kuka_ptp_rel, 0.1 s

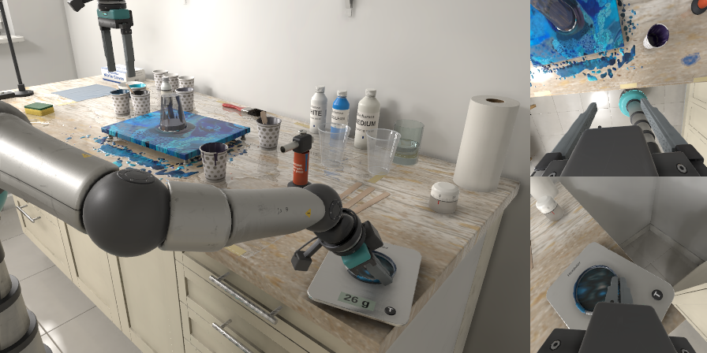R joints 45 79 -60 74 70 -36 47, 477 -573 37, 60 -24 -76, -61 -75 -25, 2. L joints 130 34 -112 85 -58 95 -134, 427 147 300, 0 0 -100, 0 -100 0, 80. Torso joints 301. Camera -93 -818 510, 66 61 -43, 68 -73 1

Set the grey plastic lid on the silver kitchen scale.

R: GRIP(0.0)
